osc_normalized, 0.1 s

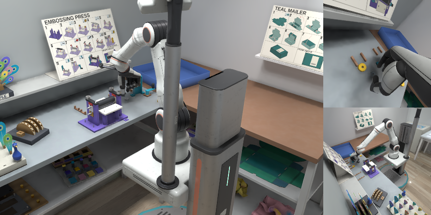R 608 -230 42, 0 0 -100, 45 -89 0, 18, tips 24 38 155, 24 95 157, 9 62 105, -14 57 94, -30 55 85. Base. Camera -752 971 889, 60 -66 -46, -73 -68 2

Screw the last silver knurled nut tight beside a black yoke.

[0.001, -0.003, -0.015, 0.000, 0.001, -0.007, 0.72, 0.000, 0.000, 0.000, 0.000, 0.000, 0.000, 0.000, 0.000, 0.000, 0.000, 0.000, 0.000, 0.000, 0.000, 0.000, 0.000, 0.000, 0.000]
